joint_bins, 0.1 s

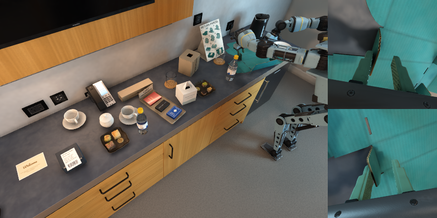R joints 106 16 -93 66 94 -62 57, 614 -27 65, 6 36 -93, 17 92 36, 33. L joints 104 25 -85 46 104 -77 -167, 653 210 66, -6 -36 -93, -5 -93 37, 33. Torso joints 398. Base. Camera -323 1529 1082, 56 -32 -76, -49 -87 0

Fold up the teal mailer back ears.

124 125 133 123 131 133 122 69 125 127 133 128 132 129 131 69 128 128 128 128
